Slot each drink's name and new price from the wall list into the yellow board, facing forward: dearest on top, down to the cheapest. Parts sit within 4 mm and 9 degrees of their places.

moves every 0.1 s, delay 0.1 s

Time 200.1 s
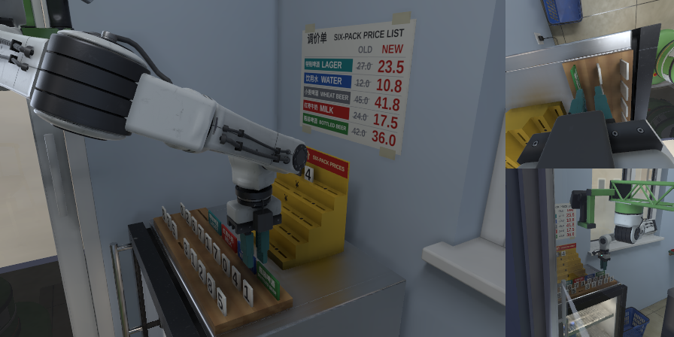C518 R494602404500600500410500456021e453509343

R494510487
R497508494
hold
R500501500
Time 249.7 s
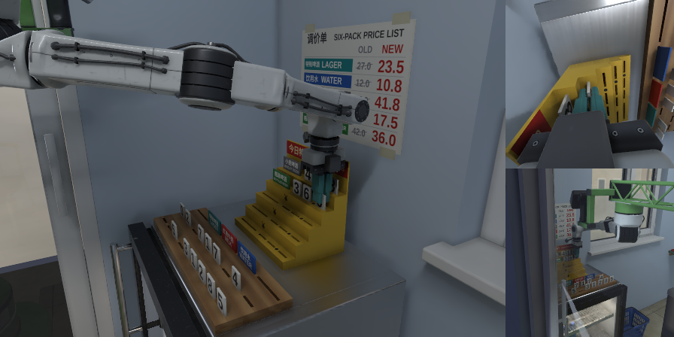C518 R538588453500600501410500456010e477510401

hold
hold
R499488500
R498477501
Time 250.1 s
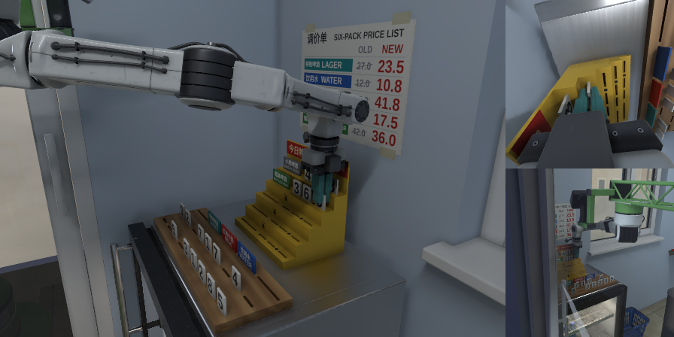C518 R538588453499600501410500456010e477510401

R490475503
R480482507
R467494511
R457505515500500500511
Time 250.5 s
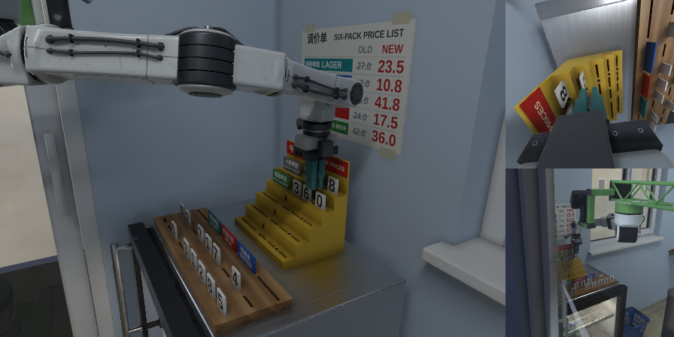C518 R532579456500600501410500456010e477505397

R451514517
R451517517
R452519516
R453520516
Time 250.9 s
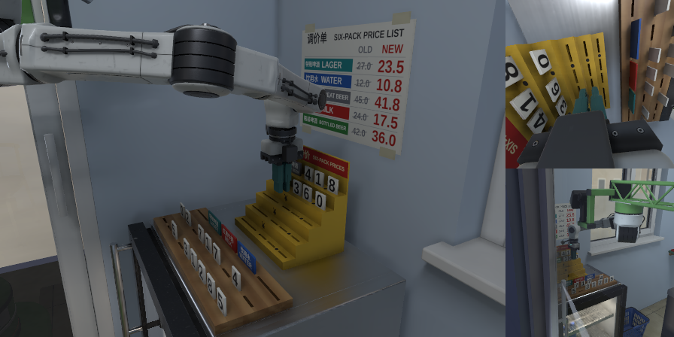C518 R512585463500600501410501456011e477504391

R452520517
R452519517499500500500
R452519517e500513510
R453520516e500514513
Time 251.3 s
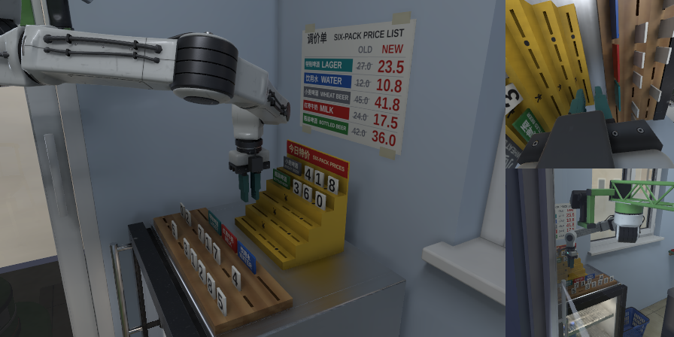C518 R492594470501600500410500456021e477507393

R454520516
R458519515
R467517511
R478513507
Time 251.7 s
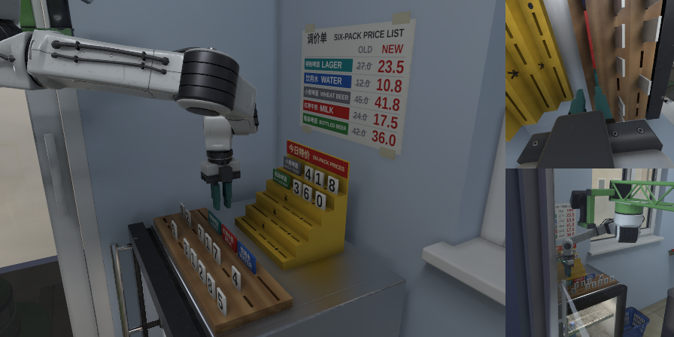C518 R475601476500600500410500456021e477512400

R488509504
R495507502
R499504500
hold
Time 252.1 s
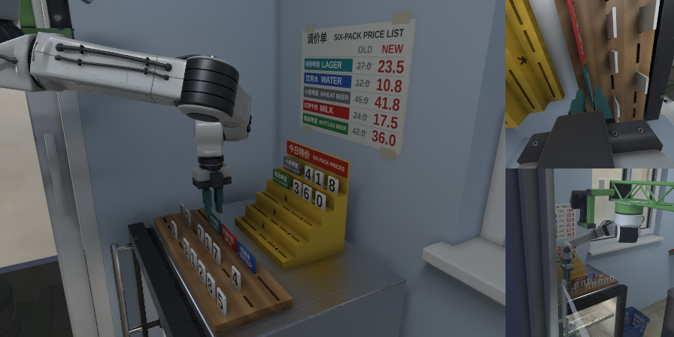C518 R469606478500600500410500456021e476515403

hold
hold
R501511500
R501522500500500500479
R500519500
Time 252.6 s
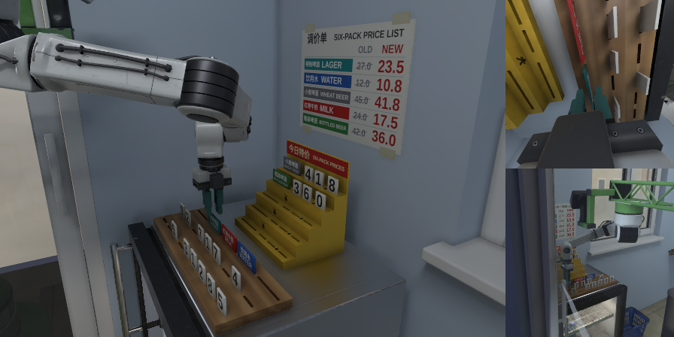C518 R469608478500600500410500456021e476516403

R500509500
hold
R500501500
hold
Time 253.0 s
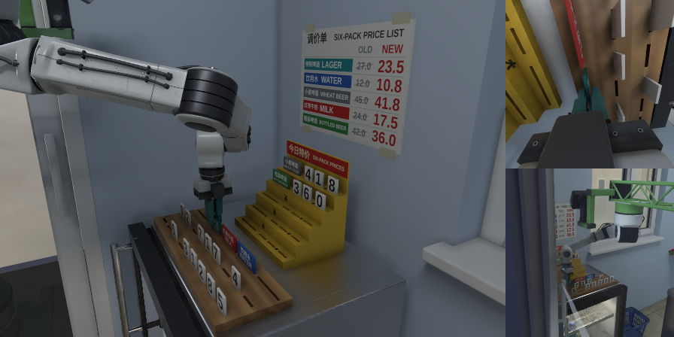C518 R469614478500600500410500456008e475520404

hold
hold
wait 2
R500491500
R502482501
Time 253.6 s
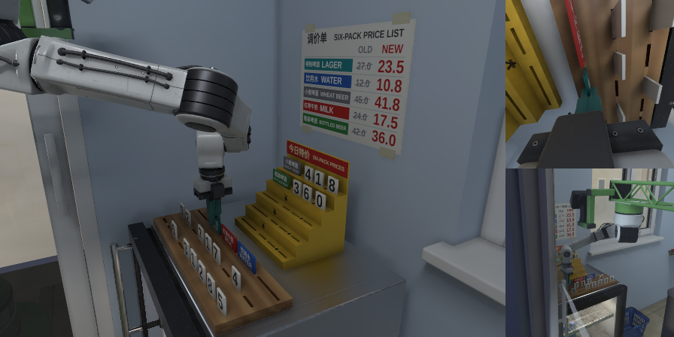C518 R469614478500600500410500456004e475520404

R512475504
R524473508
R536473513
R542476515
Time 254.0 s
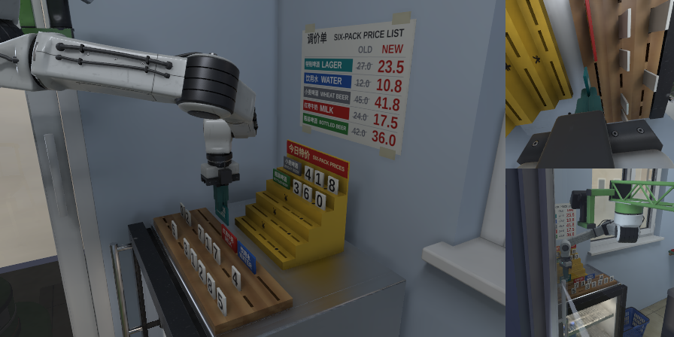C518 R476603481500600500410500456004e477514404

R546478516
R547480515
R545482515
R542485514
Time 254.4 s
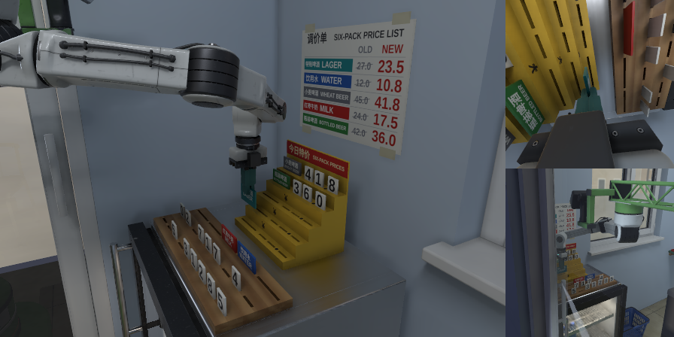C518 R496594487500600500410500456004e477510410

R533490511
R523495508
R513501505
R505505502
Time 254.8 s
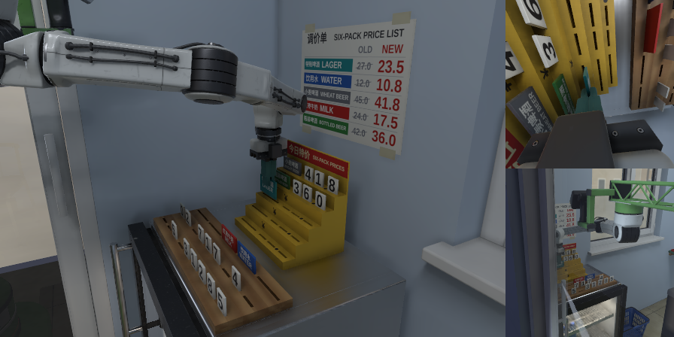C518 R508590491500600500410500456004e476510418

R501504500
hold
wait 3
R500501500
R500502500
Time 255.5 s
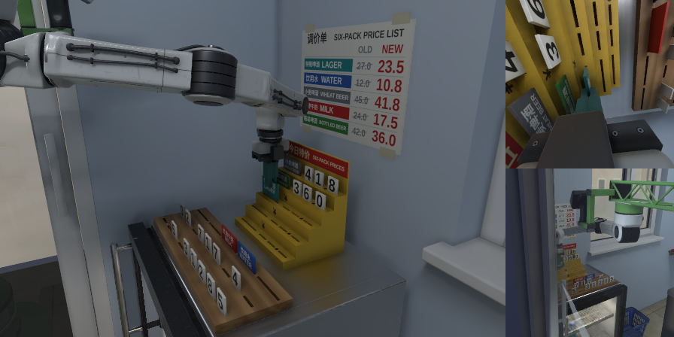C518 R509592491500600500410500456004e476511419

R500503499
R500504499
R500505500
R500506500
